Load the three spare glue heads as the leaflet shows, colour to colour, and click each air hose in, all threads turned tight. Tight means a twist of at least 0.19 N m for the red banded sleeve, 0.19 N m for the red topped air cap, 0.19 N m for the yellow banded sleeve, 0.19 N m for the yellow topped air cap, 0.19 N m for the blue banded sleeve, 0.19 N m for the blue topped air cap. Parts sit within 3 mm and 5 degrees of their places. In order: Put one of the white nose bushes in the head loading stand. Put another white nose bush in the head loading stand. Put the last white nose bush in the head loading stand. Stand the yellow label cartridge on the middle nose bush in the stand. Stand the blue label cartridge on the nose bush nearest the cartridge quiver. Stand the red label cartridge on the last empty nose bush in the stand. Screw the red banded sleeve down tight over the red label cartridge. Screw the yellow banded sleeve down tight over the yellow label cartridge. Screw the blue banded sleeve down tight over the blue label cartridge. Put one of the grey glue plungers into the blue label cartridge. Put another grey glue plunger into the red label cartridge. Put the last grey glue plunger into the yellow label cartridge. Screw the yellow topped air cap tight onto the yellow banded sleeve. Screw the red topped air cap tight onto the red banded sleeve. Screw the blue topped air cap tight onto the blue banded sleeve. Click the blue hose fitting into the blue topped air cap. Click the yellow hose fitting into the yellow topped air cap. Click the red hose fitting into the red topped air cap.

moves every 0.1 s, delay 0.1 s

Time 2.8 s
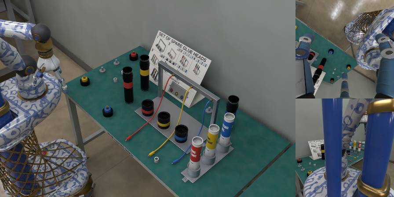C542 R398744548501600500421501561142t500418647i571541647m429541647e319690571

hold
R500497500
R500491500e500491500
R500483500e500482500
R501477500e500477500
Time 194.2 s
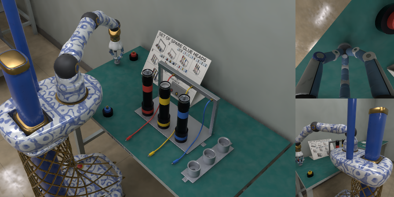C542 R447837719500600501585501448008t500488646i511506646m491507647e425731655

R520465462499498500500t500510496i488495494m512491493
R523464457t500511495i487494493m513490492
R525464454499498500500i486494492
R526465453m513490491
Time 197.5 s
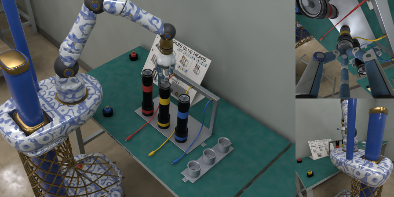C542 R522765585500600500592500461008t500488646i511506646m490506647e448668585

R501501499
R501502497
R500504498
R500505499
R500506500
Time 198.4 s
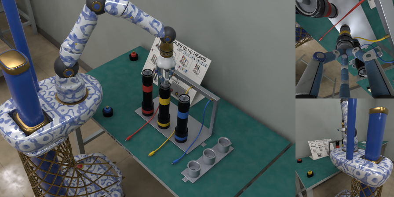C542 R522769584500600500592500461008t500488646i511506646m490506647e449669585

R500505500
R500506500
R500506500
R500505500
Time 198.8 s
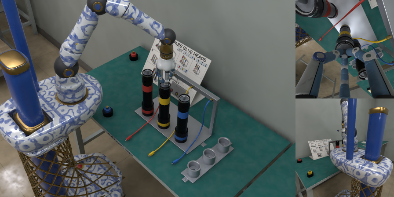C542 R522771584500600500592500461008t500488646i511506646m490506647e450670585

R500505500
R500506500
R500506500
R500505500
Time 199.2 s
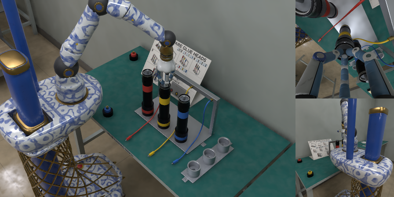C542 R522774584500600500592500461008t500488646i511506646m490506647e451670586

R499504500
R500499500t500510495i489495494m511491493
hold
hold
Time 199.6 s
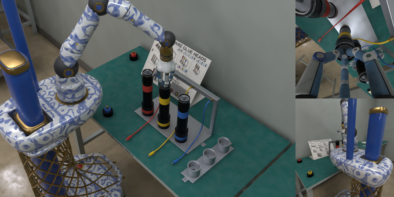C542 R522774584500600500592500461008t500488646i511506646m490506647e452671586

hold
hold
R500500500
Rt500506497i494497497m507494496
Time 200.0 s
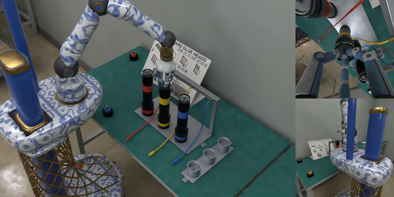C542 R522774584500600500592500461008t500488646i511506646m490506647e452671586

R499500500500497500500t500501500i499499500m501499500
R500500500500495500500t500499500i501500500m499500500
R500500500500495500500t500499500i501501500m499501500
R500499500500495500500t500498499i501501499m498501499
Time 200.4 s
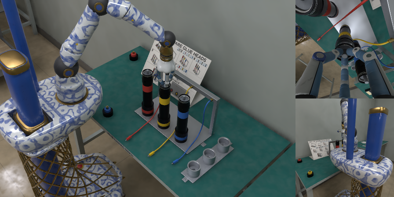C542 R522774584500600500594500465011t500487647i512506646m489506647e451670586

R499495500t500497499i502501499m498501499
R496490503500498500500t500492500i506504500m492504500
R490486508500496500500t500488501i511507501m488507500
R481484514500492500500t500484500i515509501m485509500
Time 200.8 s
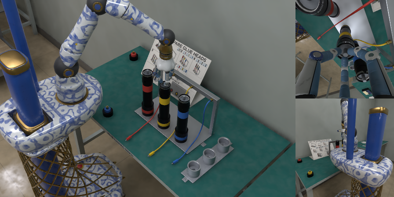C542 R521771585500600500595500469020t500481646i516509646m485509647e450670585

R471484522500488500500t500483500i517510501m484509500
R462488528500485500500t500482500i517510500m484509500
R457493532500482501500t500482500i517510500m484509500
R454498534500481501500t500483500i515509500m485509500
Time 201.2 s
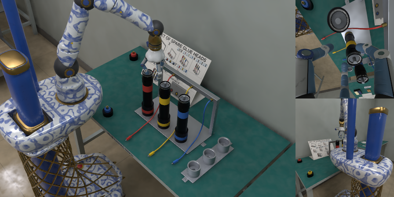C542 R507765595501600500599499488063t500460647i535520647m466519647e438664584

R453502535500480501500i510506500
R453504536500480501500i505503500
R454507535500481501500
R454511535500481501500
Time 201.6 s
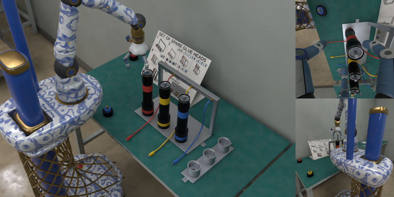C542 R487766609501600500598499517091t500446647i546527647m454527647e425659582

R455516535500481501500
R457520534501481501500m499500500
R459524533501482501500
R460528532500482501500
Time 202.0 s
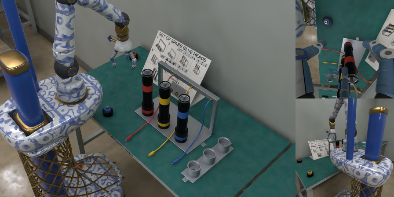C542 R467774624501600499590499544091t500446647i546527647m454527647e420658582

R460531532500482501500
R462532531501483501500
R462533530501484501500
R462534530501484500500
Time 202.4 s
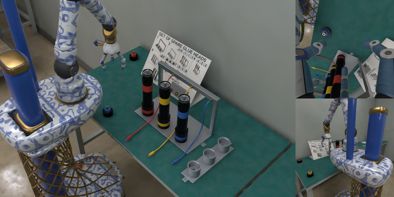C542 R450787636500600499575500566092t500446647i546527647m453527647e422661592

R462534530501483500500
R462534531501483501500
R462534531501484501500
R462534530501483501500
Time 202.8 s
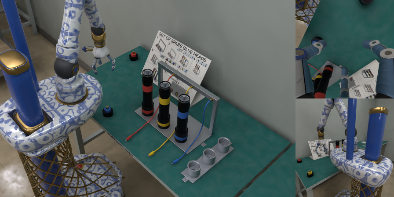C542 R433802649500600499557501582092t500446647i546527647m453527647e425667608

R461534530501483500500
R462534530501484500500
R461534531501483500500
R463532529501484501500
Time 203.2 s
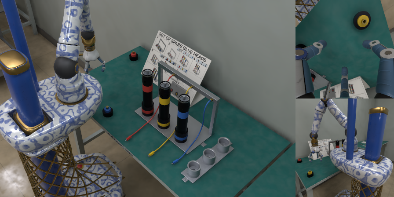C542 R416816661501600499535501594092t500446647i546527647m453527647e419677627

R467529526501486501500
R474523521501489500500
R483515514501492500500
R490509508501495500500
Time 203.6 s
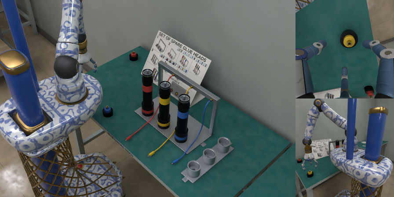C542 R403828671501600499516501599092t500446647i546527647m453527647e411689639

R496504504
hold
hold
hold
R499504499t500504500i497498500m504498500
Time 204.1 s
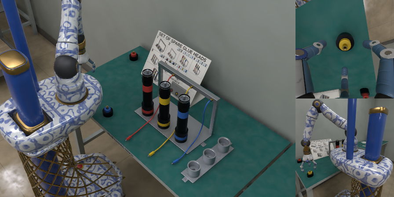C542 R401829672501600500514500599092t500446647i546527647m453527647e409692641

R498510499t500505500i496498500
R498518500t500505500i496498500m504498500
R499524501t500505500i496497500m504498500
R499527500t500505500i496497500m504498500
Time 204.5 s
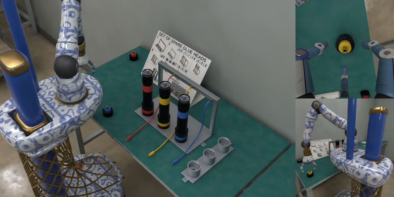C542 R400834672501600500514500599084t500450647i543525647m457525647e408695643

R499527500t500505500i496497500m504498500
R500521499t500505500i496498500m504498500
R500513500t500505500i496498500m504497500
R500506499t500505500i495498500m504497500
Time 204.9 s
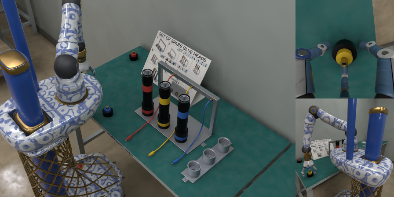C542 R400844672501600499514501599074t500456647i539522647m461523647e407704648

Rt500505500i495497500m504497500
R500500500t500505500i495497500m505498500
Rt500505500i495497500m505498500
Rt500505500i495497500m505498500
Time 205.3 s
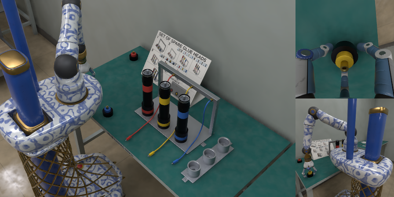C542 R400846672501600500514500599063t500461647i535520647m465520647e406705649

Rt500499500i495497500m505497500
Rt500501500i499499500m501499500
Rt500511497i486492495m513492496
R500499499t500523492i474485488m525486489
R501495499500499500500t500529488i465480481m534481482
R503489498i467480482
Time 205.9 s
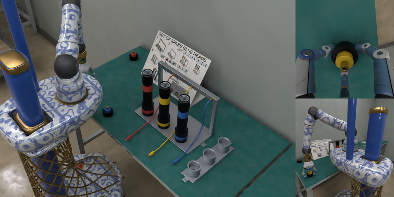C542 R400846672501600500514500599053t500466646i530517647m469517647e406705649

R509480493500496500500m533481482
R515472488500493500500
R523465482500489501500
R530460477499486501500
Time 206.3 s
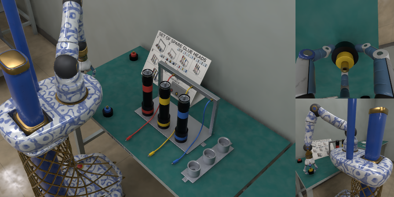C542 R404838670501600500508500600052t500467646i530517646m470517646e410698645

R534459474499484500500
R536460472499483500500
R537461471499483500500
R538461470499482500500
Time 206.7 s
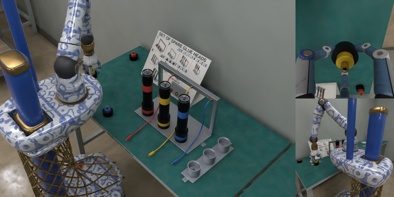C542 R417821660500600500485500599052t500467646i530517646m470517646e423682631

R538462470499482500500
R538463470499482500500
R538462470499482501500
R538463471499482501500
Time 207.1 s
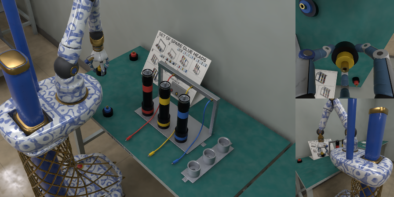C542 R434805647501600501460500591052t500467646i530517646m470517646e434670608

R539463470499482500500
R538464470499482500500
R538465470499482501500
R539465470499482501500
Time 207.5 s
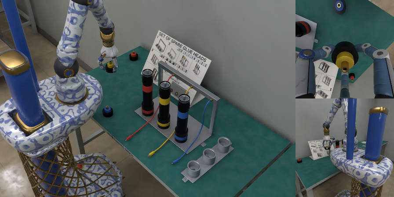C542 R451789635500600500437500577052t500467646i530517646m470517646e432662587

R541465469499481500500
R541467469500481500500
R542470468500481500500
R543473468499481500500
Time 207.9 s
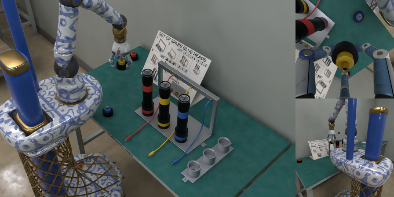C542 R468774622500600500418500557052t500467646i530517646m470517646e423659578

R545477467499481500500
R546481466500481500500
R548486465500482500500
R549492465499482500500
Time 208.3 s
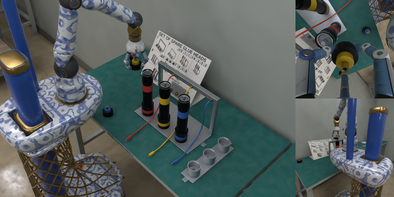C542 R488764608500600500405500532052t500467646i530517646m470517646e426659574

R549498465499482500500e535512480
R548502466500483499500
R544505469500486499500
R538506475500488499500
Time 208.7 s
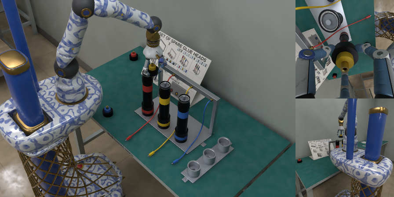C542 R509762593499600500400499506052t500467646i530517646m470517646e441664567

R528505482500491499500i466481482
R517504489500495499500
R508502496
hold
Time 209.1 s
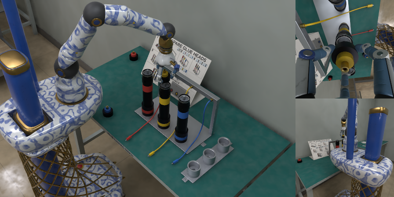C542 R521765585499600500400499492052t500467646i530517646m470517646e450669562

hold
hold
hold
R500500500
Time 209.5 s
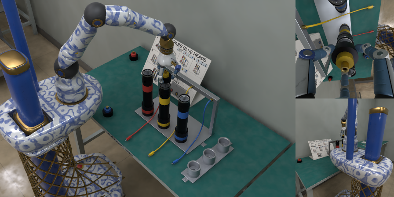C542 R522765585500600500400500492052t500467646i530517646m470517646e451670562

R500501498500500499500
R500502497501500499500
R500504497
R500505498
R500505500
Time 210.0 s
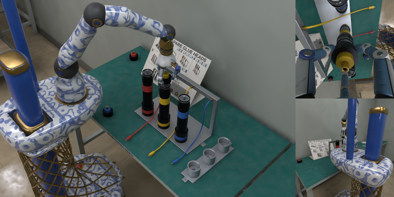C542 R522766584501600501400501492052t500467646i530517646m470517646e451670561

R500505500
R500505500t500526489m534482482
R500505500
R500505500
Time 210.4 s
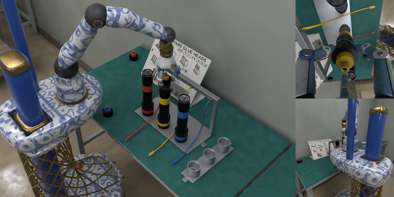C542 R522768584500600501400501492052t500467646i530517646m470517646e451670561

R500505500
R500505500
R500506500
R500506500
